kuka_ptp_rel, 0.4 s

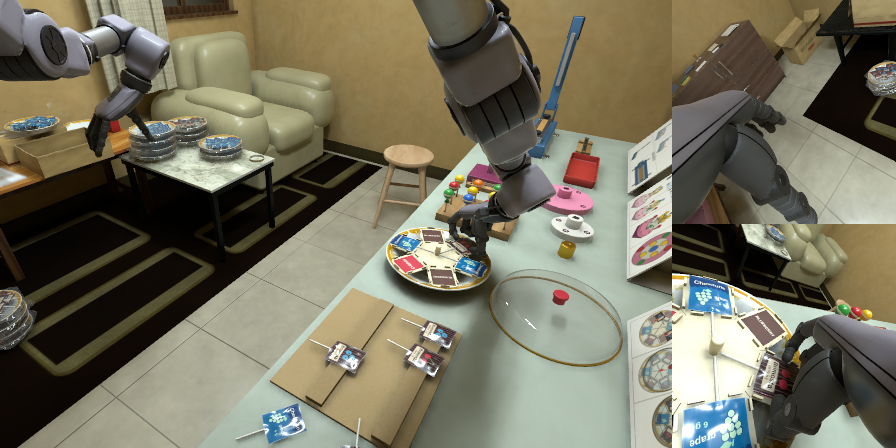R joints 10 37 39 86 -43 -74, 371 -562 38, -2 5 -100, 97 25 -1, 24, tips 15 20 109, 23 74 109, 5 43 69, -11 41 61, -27 39 55. L joints 39 -3 52 147 105 -63, 568 236 210, 8 -2 -100, 49 -87 6, 96, tips 15 12 123, 26 -105 124, 5 -106 125, -16 -106 122, -40 -102 103. Torso joints 669. Base. Camera -368 -214 572, 84 -5 -54, -5 -100 3

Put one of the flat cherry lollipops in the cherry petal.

R: GRIP(29.9)
R: SET_thumb({thumb_x -0.3, thumb_y -7.3, thumb_z -0.7})
R: SET_index({index_x -0.1, index_y 5.0, index_z 0.6})
R: SET_middle({middle_x 0.0, middle_y 0.0, middle_z 4.5})
R: SET_ring({ring_x -0.1, ring_y -1.1, ring_z 4.2})
R: SET_little({little_x -0.2, little_y -1.3, little_z 4.3})
